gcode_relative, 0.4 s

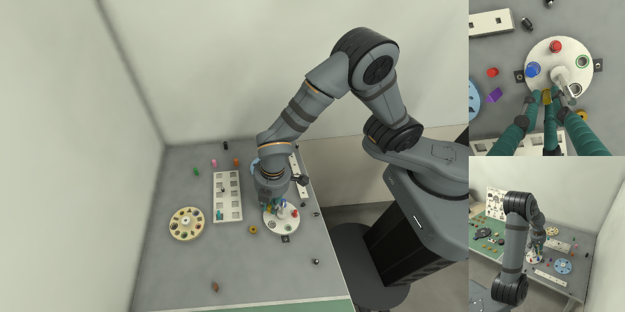R 521 -22 39, 0 0 -100, -57 82 0, 21. Base. Camera 597 338 711, 3 -67 -74, -100 5 -9

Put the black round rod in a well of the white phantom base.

G91 G1 X0.0 Y-1.2 Z12.9
